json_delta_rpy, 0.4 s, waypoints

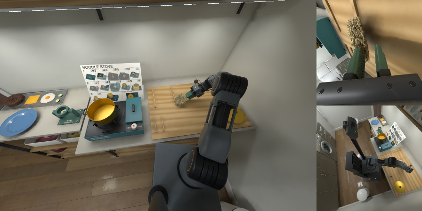R 555 -30 77, -15 69 -71, 15 -69 -71, 22. Base. Camera 12 171 715, 57 4 -82, 7 -100 0

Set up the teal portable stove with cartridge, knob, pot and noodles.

{"arm": {"position": {"x": -3.5, "y": 21.8, "z": 16.0}, "rotation": {"roll": 5.1, "pitch": 0.8, "yaw": 0.0}, "grip": 0.39}, "base": {"forward": 0.1, "left": 0.0, "turn_left": 0.0}}
